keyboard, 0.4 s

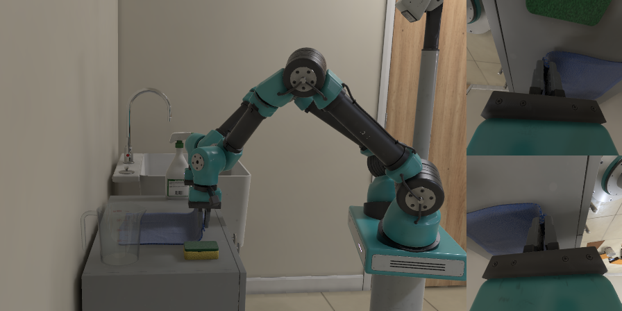R -112 463 1751, -2 100 0, 99 2 12, 7. L -74 463 1468, -3 100 0, -99 -3 -13, 7. Camera 529, 1 17 99, 100 -4 0

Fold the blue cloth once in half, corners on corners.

R> a58 r60 s8 k1 q1 j5 x3 L> a57 r60 s8 k1 j5 x2
